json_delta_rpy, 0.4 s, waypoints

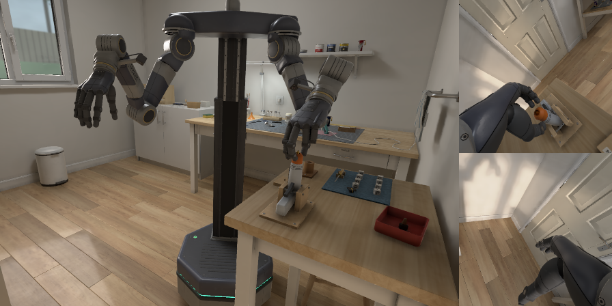R 473 -339 212, 0 0 -100, 100 0 0, 96, tips 15 -12 123, 21 106 124, 4 106 125, -13 107 122, -28 104 102. L 541 201 155, 0 0 -100, -72 70 0, 41, tips 15 -19 124, 24 -75 125, 6 -74 125, -10 -41 59, -22 -40 54. Base. Camera 1178 46 335, -96 -3 -28, -4 100 3

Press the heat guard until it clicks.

{"right": {"position": {"x": -0.3, "y": 0.2, "z": 0.2}, "rotation": {"roll": 0.1, "pitch": 0.0, "yaw": 0.0}}, "left": {"position": {"x": -12.1, "y": 0.4, "z": 53.2}, "rotation": {"roll": 0.1, "pitch": 0.0, "yaw": 7.2}, "grip": 1.00, "thumb": {"thumb_x": -0.1, "thumb_y": 31.4, "thumb_z": -0.5}, "index": {"index_x": 0.0, "index_y": -29.6, "index_z": -0.3}, "middle": {"middle_x": 0.2, "middle_y": -31.7, "middle_z": 0.2}, "ring": {"ring_x": 0.0, "ring_y": 0.0, "ring_z": 4.9}, "little": {"little_x": 0.0, "little_y": 0.0, "little_z": 3.0}}, "base": {"forward": 0.1, "left": 0.0, "turn_left": 0.0}}
